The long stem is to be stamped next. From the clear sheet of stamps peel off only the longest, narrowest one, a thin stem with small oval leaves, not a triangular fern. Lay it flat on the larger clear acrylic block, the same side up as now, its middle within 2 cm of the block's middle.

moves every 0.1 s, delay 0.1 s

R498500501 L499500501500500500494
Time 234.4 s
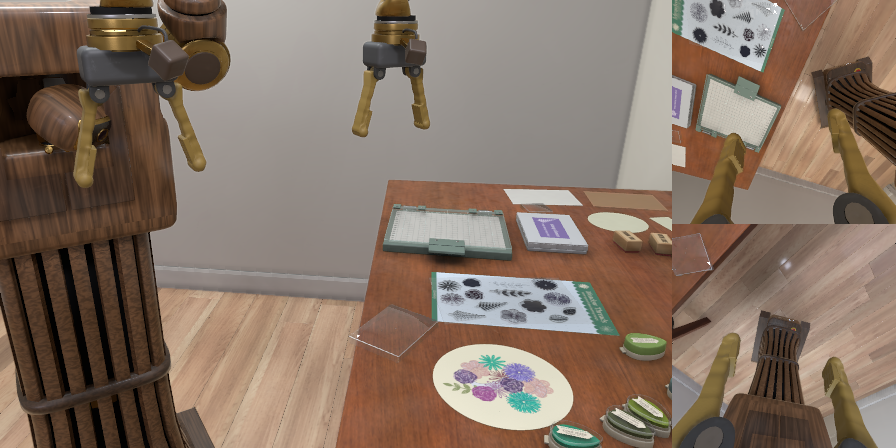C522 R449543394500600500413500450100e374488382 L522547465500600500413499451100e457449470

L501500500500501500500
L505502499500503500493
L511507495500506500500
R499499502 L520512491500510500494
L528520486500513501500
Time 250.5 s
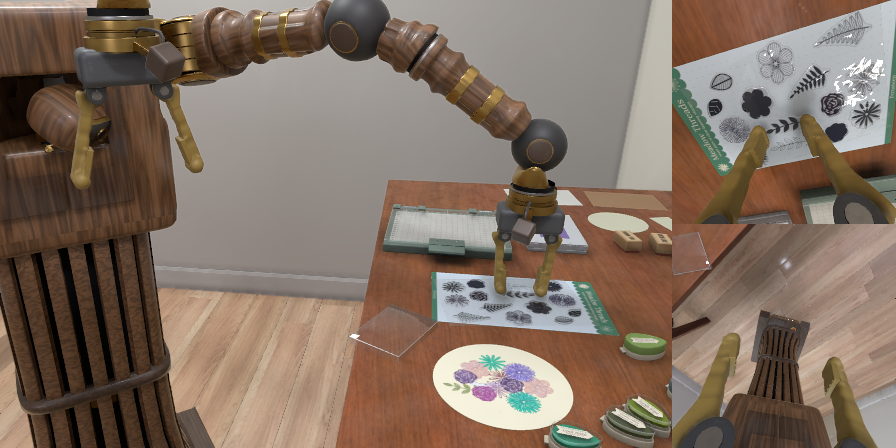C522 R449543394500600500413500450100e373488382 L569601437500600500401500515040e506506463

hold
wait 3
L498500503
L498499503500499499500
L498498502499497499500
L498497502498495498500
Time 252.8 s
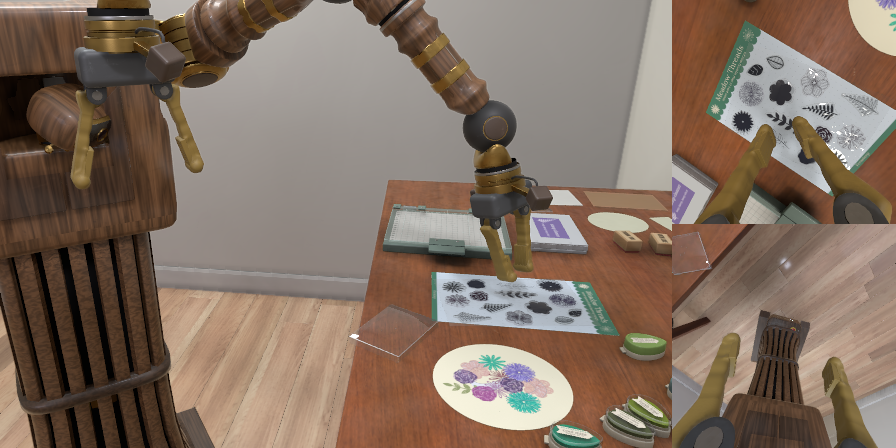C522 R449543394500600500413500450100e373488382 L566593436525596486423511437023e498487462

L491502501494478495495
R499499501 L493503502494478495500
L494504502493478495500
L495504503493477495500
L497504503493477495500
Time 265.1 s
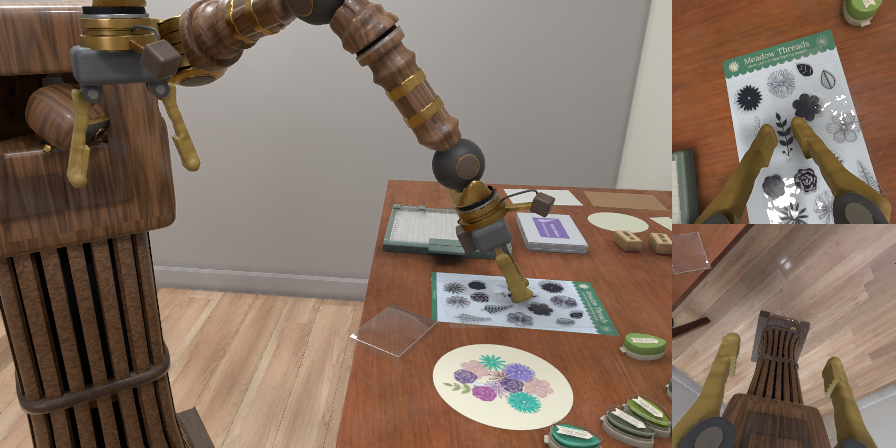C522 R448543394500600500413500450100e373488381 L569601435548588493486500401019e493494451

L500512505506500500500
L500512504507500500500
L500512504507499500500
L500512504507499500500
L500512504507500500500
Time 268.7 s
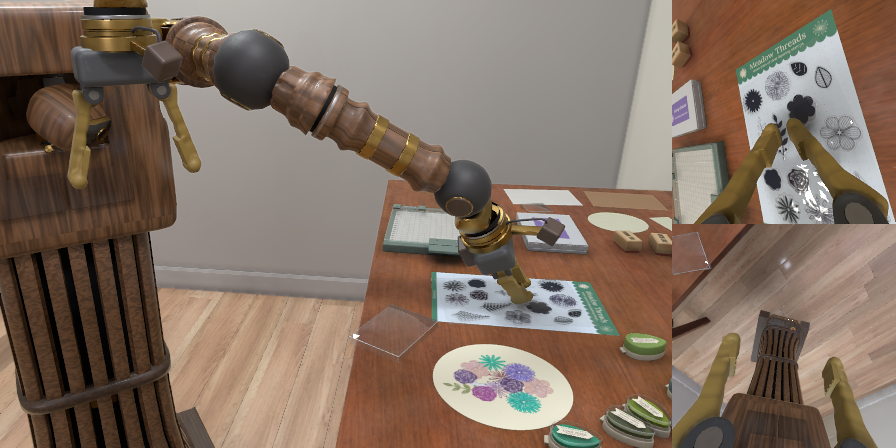C522 R448543393500600500413500450100e373488381 L569600434552582526487537408010e473518431

L499503503497501501500
L499505503494502501500
R500500502 L499505503494502502500
L499505504495501501504
L500505505496500501500
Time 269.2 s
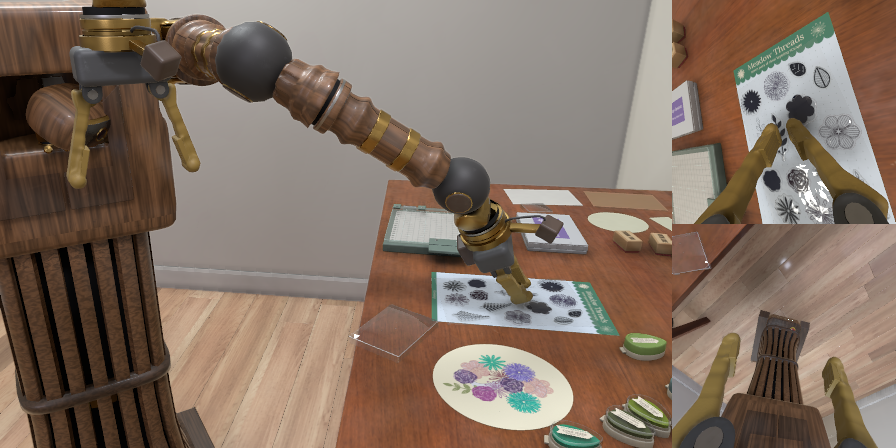C522 R448543393500600500413500450100e373488381 L569600434552583521485534407009e474515432

L500505505496500501500
L500505506496500502500
L500505506497500502504
L500505507495500502500
L500506507493500502500
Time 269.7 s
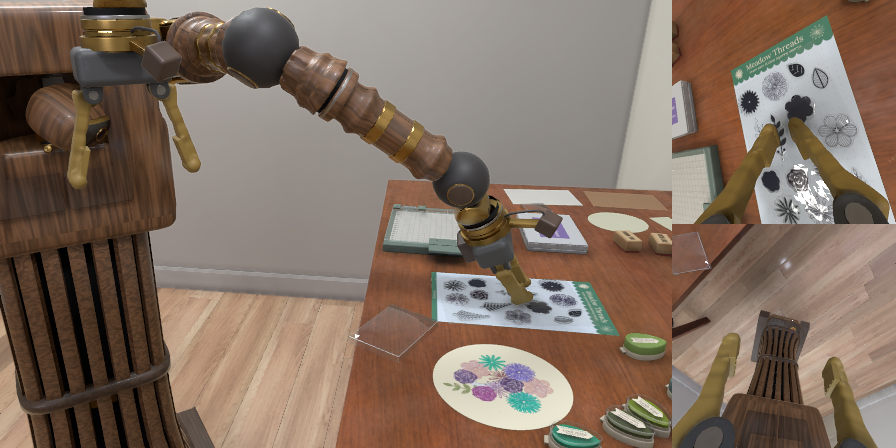C522 R448543393500600500413500450100e373488381 L569600434551584517484529406015e476511433

L500506507492499502500
L500506507493499501500
L499506507495499501500
L499506506
hold
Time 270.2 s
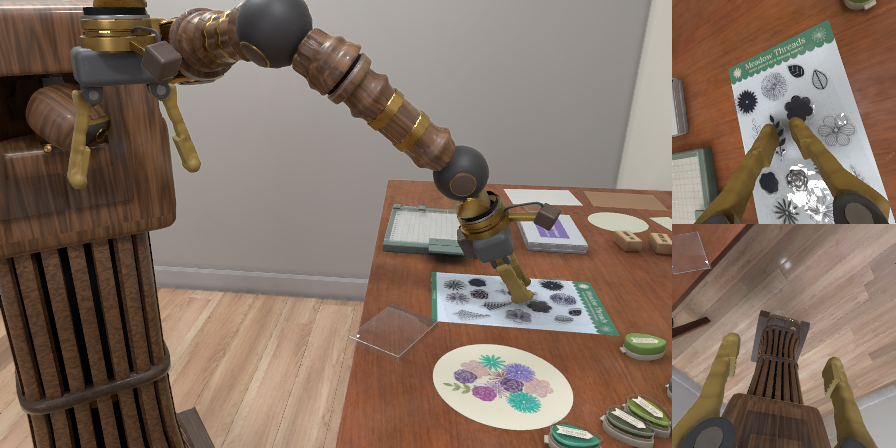C522 R448543393500600500413500450100e373488381 L569600434550586510484520403015e480505437

hold
L499506505502500501500
L499505504505499500500
L499505504507499500500
L499504503507500499500
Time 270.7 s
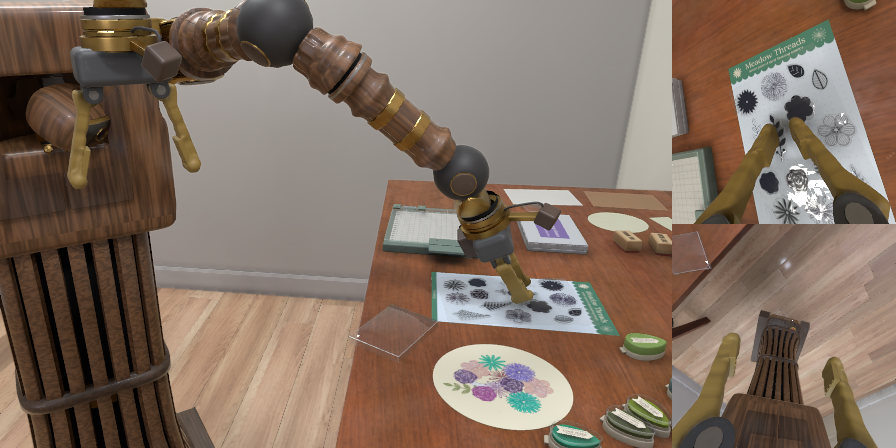C522 R448543393500600500413500450100e373488381 L569600434550586511484522404015e479506436

L499504503505500499500
hold
hold
hold
hold
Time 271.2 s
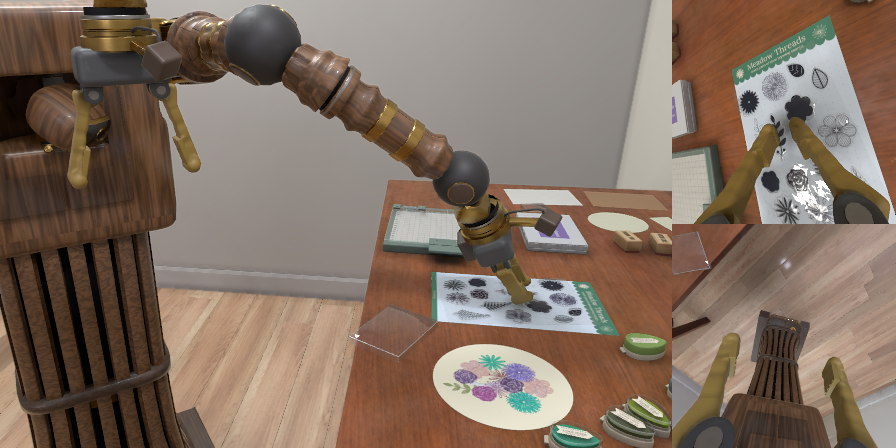C522 R448543393500600500413500450100e373488381 L569600434551584517484528405015e476511434

L499504504499500501504
L499504505498500501500
hold
L499505503498499501500
L499505503498499501500
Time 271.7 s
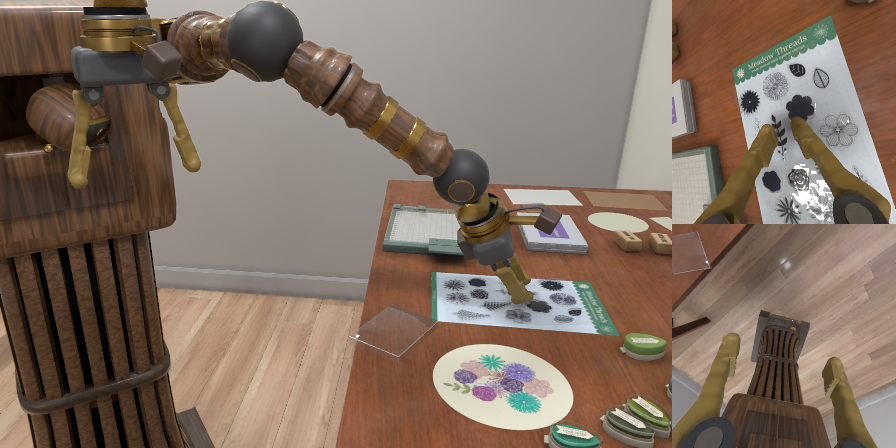C522 R448543394500600500413500450100e373488381 L569600435551585515484527405019e477509434

L499505504497500501500
hold
hold
hold
hold
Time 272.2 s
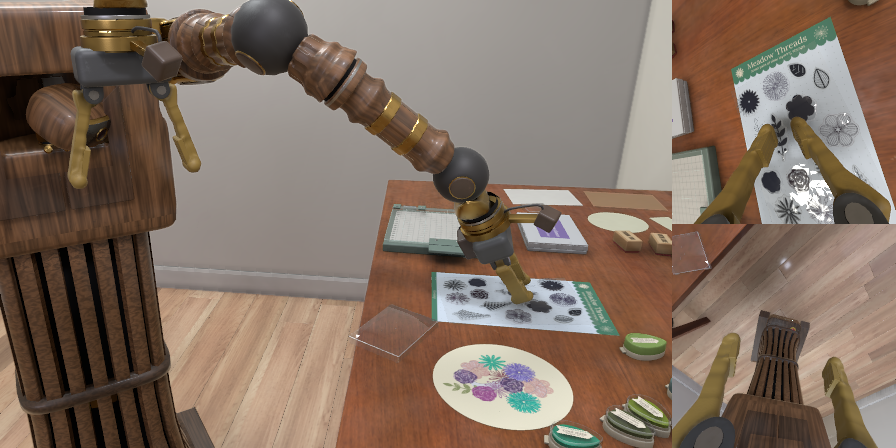C522 R448543393500600500413500450100e373488381 L569600435551585513484524404019e478508435

L499505503499499501500
L499505503498500501500
hold
L499505504498500501503
hold
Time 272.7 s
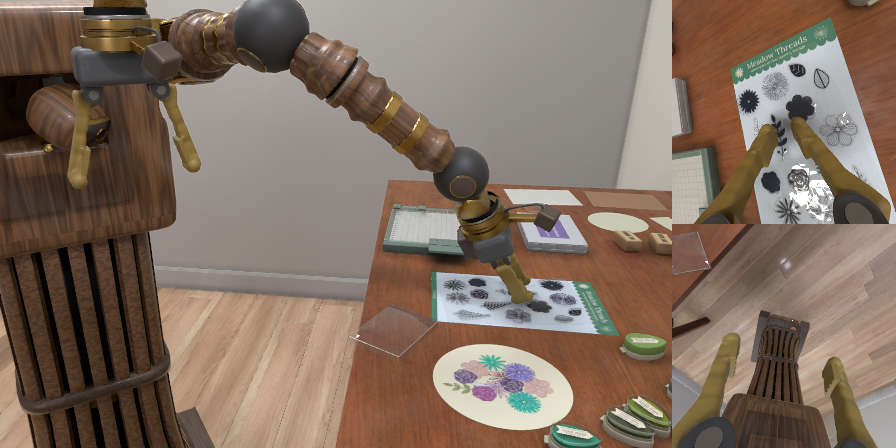C522 R448543394500600500413500450100e373488381 L569600435550586512484523404019e479507436

L499505504497499501500
L499505504496499501500
L499505504495500501500
L499505504495500501500
L499505504495500502500
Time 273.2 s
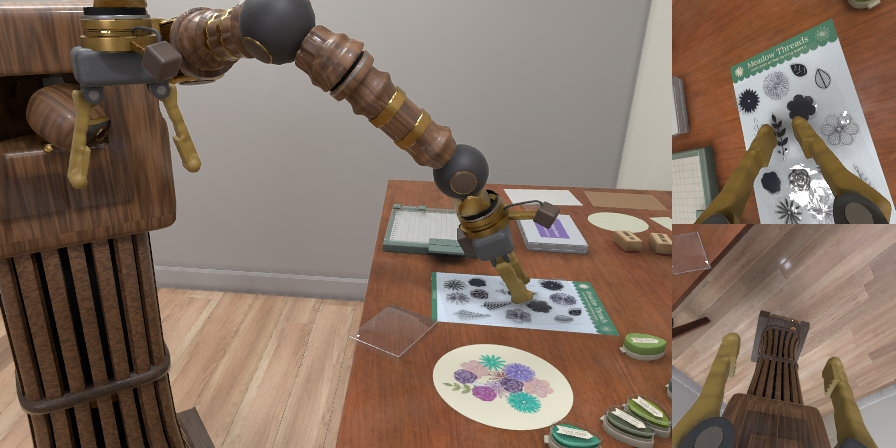C522 R448543393500600500413500450100e373488381 L569600435550586509484519403021e481504437

L499505504
hold
hold
hold
L499505505498500501503
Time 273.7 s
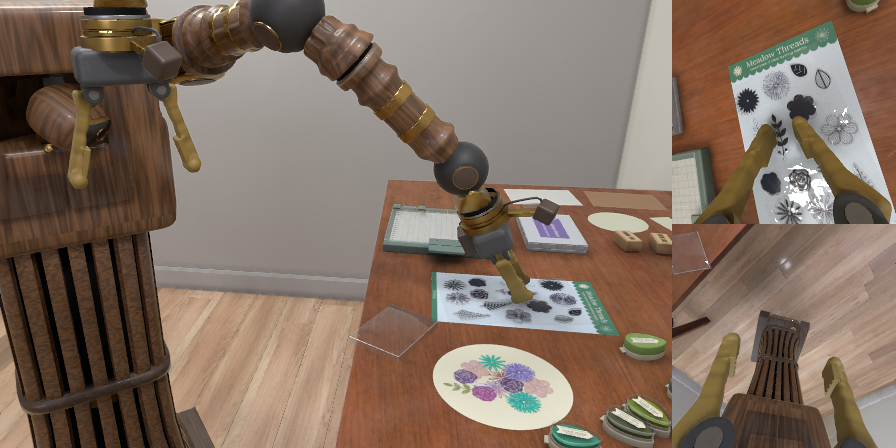C522 R448543393500600500413500450100e373488381 L569600435549587505483515403022e484502440

L499505506496500501500
L499505506495500501500
L499506504495500501500
L499506505495500501500
L499506505494500502500
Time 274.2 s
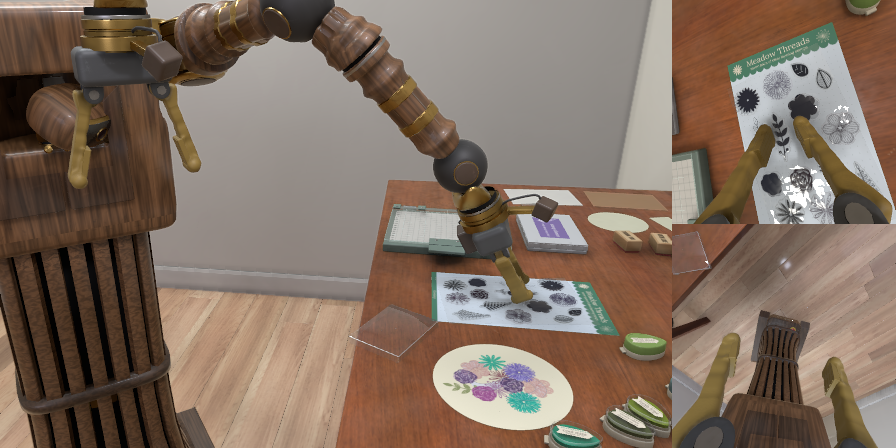C522 R448543394500600500413500450100e373488381 L569600436549587501483511402025e487498443

L499507506492499502500
L499507506492499502500
hold
hold
L499505505499500501500
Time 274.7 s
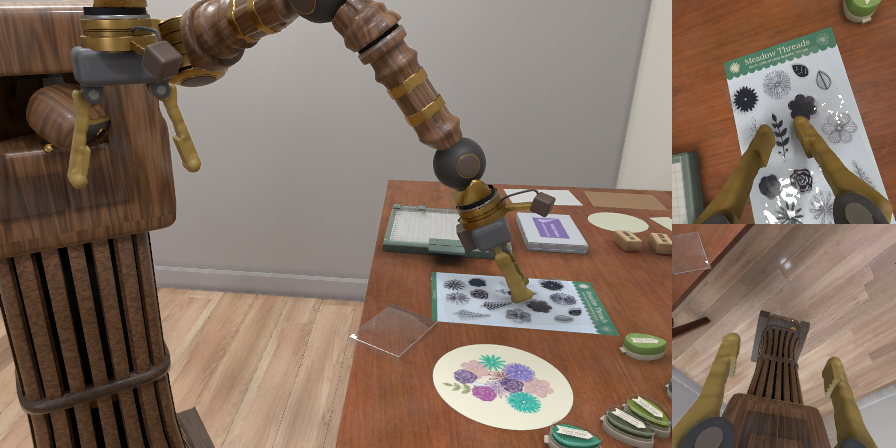C522 R448543394500600500413500450100e373488381 L569601436547588493483501401025e494493453

hold
hold
hold
L499505505501500501496
L499506504
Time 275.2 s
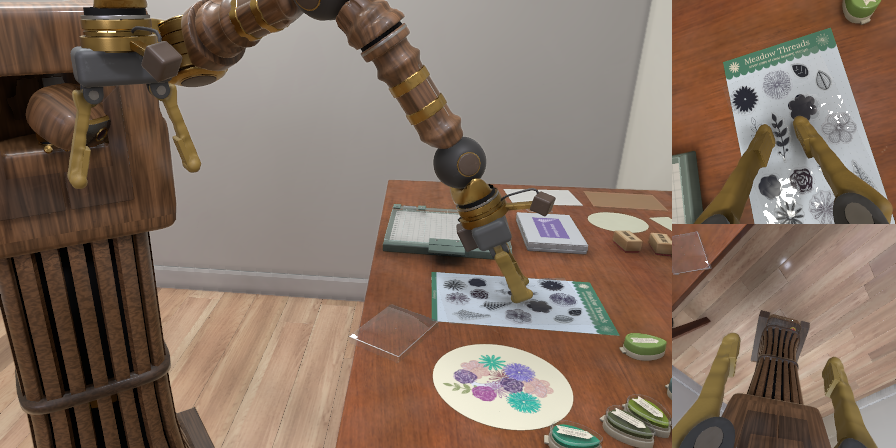C522 R448543393500600500413500450100e373488381 L569601436547588492483500401025e495493454

L499506504502500500500
hold
hold
hold
L499506506497500501500
